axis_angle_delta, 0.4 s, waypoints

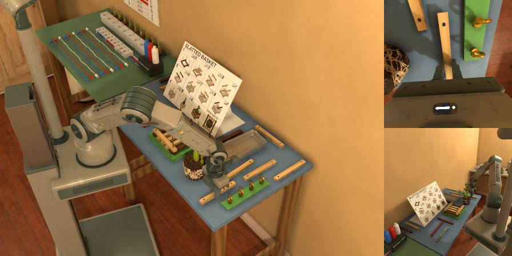R 464 -299 26, 0 0 -100, 28 -96 0, 17. Base. Camera 55 -1263 1298, 24 71 -66, 94 -33 -2

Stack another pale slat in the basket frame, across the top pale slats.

position: -0.2 1.8 15.2; gripper: 0.0
base: 0.0 0.0 0.0
